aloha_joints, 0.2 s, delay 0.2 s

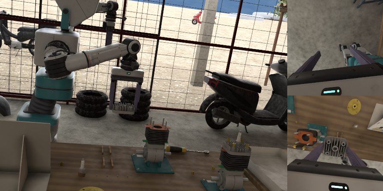R joints 82 88 -63 109 -84 108 -68, 350 -461 259, 0 0 -100, -100 -1 0, 92. L joints -8 127 40 111 -44 99 -139, 323 299 417, 0 0 -100, 0 -100 0, 128. Torso joints 393. Base. Camera 152 -1718 638, 21 95 -24, 97 -18 14
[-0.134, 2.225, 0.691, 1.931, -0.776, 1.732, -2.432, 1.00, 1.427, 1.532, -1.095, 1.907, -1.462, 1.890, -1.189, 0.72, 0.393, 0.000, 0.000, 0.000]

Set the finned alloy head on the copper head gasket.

[-0.132, 2.223, 0.690, 1.932, -0.776, 1.732, -2.432, 1.00, 1.437, 1.297, -1.085, 1.644, -1.581, 1.934, -1.235, 0.55, 0.394, 0.000, 0.000, 0.000]
